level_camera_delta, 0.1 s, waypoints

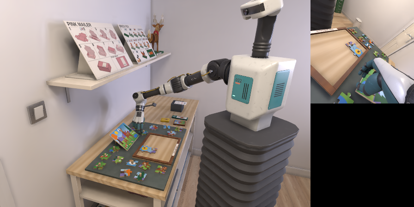R -91 670 1210, 2 100 -1, -12 0 -99, 21, tips 15 29 124, 24 65 126, 6 65 126, -10 40 66, -21 40 59. Base. Camera 742, 0 36 93, 100 -1 0

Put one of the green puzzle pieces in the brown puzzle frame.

R484501537501547501501t500499500i500500500m500501500r500500501l500499501 B500500500
